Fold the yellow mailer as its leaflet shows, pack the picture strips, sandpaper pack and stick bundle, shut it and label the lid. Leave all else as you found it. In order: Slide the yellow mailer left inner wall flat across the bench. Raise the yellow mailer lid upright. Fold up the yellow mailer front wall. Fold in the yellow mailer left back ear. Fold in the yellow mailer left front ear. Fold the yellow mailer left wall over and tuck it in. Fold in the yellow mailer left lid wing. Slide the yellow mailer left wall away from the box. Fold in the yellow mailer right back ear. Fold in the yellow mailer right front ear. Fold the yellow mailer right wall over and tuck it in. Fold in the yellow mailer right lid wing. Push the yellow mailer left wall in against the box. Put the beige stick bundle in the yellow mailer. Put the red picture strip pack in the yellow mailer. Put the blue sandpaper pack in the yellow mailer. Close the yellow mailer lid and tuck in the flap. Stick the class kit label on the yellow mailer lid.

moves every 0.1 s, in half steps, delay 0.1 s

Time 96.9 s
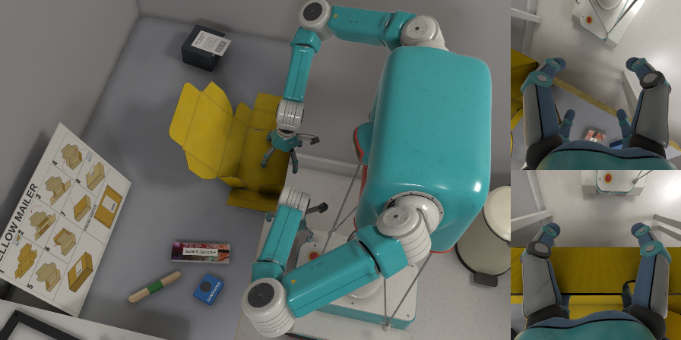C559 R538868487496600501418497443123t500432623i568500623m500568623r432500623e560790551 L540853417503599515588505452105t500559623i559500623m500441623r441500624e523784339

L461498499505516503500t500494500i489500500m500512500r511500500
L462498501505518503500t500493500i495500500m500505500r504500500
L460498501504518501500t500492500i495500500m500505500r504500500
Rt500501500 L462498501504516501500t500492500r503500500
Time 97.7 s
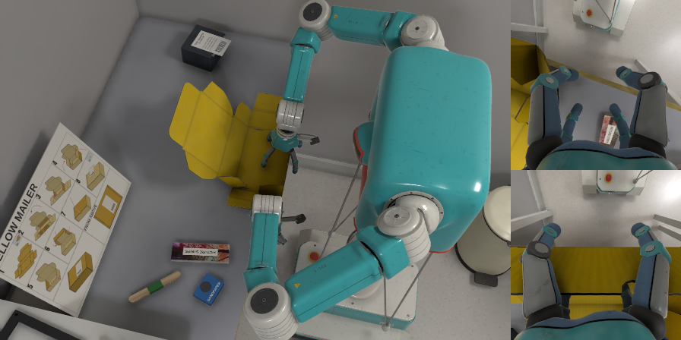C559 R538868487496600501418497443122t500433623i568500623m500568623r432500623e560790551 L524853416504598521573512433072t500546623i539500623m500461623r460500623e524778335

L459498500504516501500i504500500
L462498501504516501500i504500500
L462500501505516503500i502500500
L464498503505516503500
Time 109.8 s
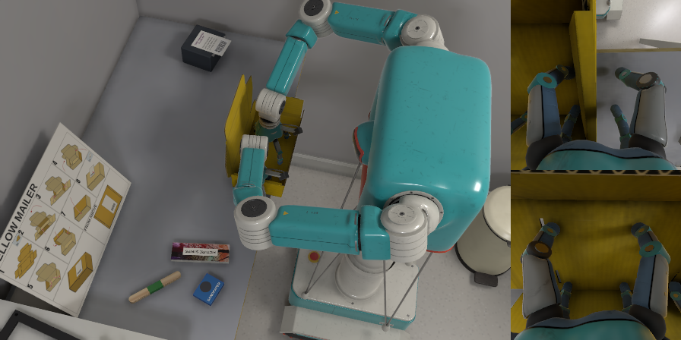C559 R527868494501600500416500446124t500431623i568500623m500569623r432500623e560788553 L517866456500600500551500414075t500544623i544500623m500455624r456500623e517785388

Lt500495500i500500499m500500499r505500500
Rt500505501m500499501r504500501 Lt500495500i500500499r505500500
Lt500495500i499500500r505500500
Rt500506501 Lt500495500i499500501r505500500
Lt500495500r505500500
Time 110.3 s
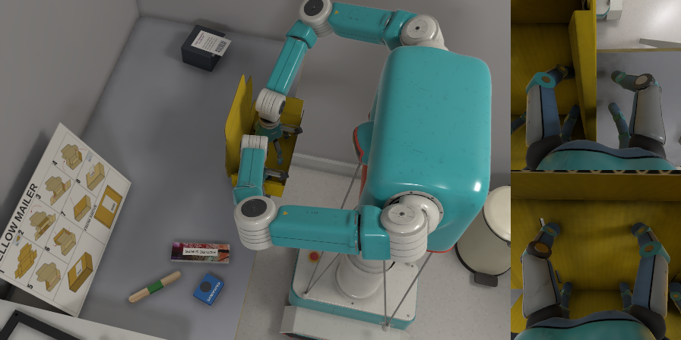C559 R527868494501600500416500446124t500432623i568500623m500569623r432500623e560788553 L517866456500600500551500414068t500537623i545500623m500455623r463500623e517785388

Rm500499500 Lt500494500r505500500
Ri498500500 Lt500494500i499500500r505500500
Lt500494500i500500499r505500500
Rm500498500 Lt500494500r505500500
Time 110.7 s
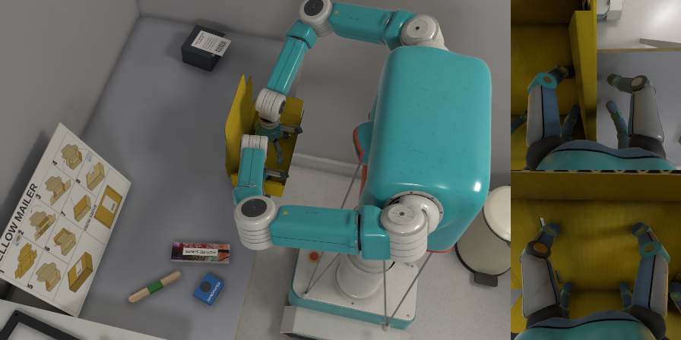C559 R527868494501600500416500446123t500432623i568500623m500568623r432500623e560788553 L517866456500600500551500414061t500530623i545500623m500455623r468500623e517785388

Lt500494500r505500500
Ri497500501m500498501 Lt500494500r505500500
Rr504500502 Lt500494500i499500501r505500500
Lt500494500r505500500
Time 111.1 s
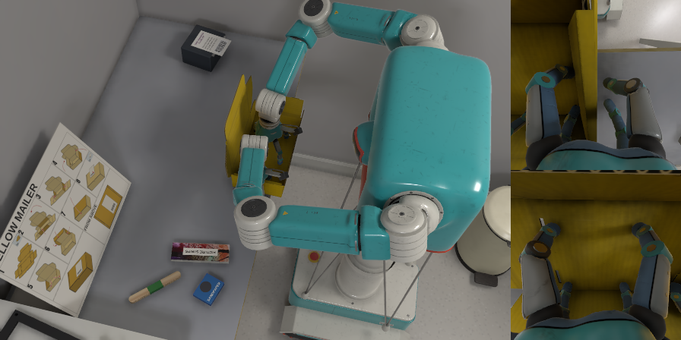C559 R527868494501600500416501446123t500432623i568500623m500569623r432500623e560788552 L517866456500600500551500414053t500521623i545500623m500455623r475500623e517785388

Lt500494500r505500500
Rt500506502 Lt500494500r505500500
Ri497500502m500498501 Lt500494500i500500499r505500500
Rm500497501 Lt500494500i500500499r505500500
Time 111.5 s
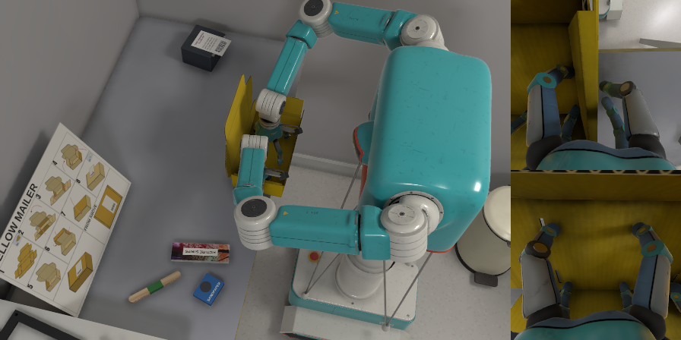C559 R527868494500600500416500446123t500432623i568500623m500568623r432500623e560788552 L517866456500600500551500414047t500515623i545500623m500455623r480500623e517785388

Lt500494500r506500500
Lt500494500r506500500
Ri496500501r505500501 Lt500494500i500500501r506500500
Lt500500499r506500499
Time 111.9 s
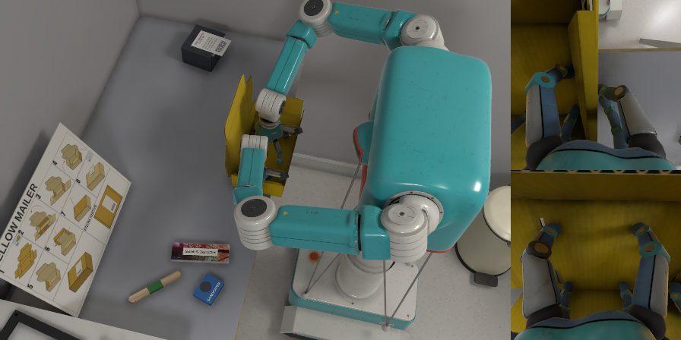C559 R527868494500600500416500446122t500432623i568500623m500568623r432500623e560788552 L517866456500600500551500414040t500509624i546500623m500455623r485500624e517785388

L498500500r506500500
Lr506500500
Lr505500500
Lt500498499m500502500r503500498
